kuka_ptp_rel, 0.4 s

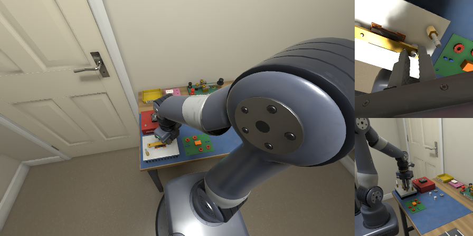R joints -27 10 118 0 52 167, 309 126 73, 0 0 -100, 64 -77 0, 16. Torso joints 408. Base. Camera 14 141 624, 60 -10 -80, -17 -99 0

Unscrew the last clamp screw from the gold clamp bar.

PTP_REL {A1 -0.01, A2 -0.06, A3 -0.10, A4 -0.08, A5 0.24, A6 0.15}
GRIP(0.0)
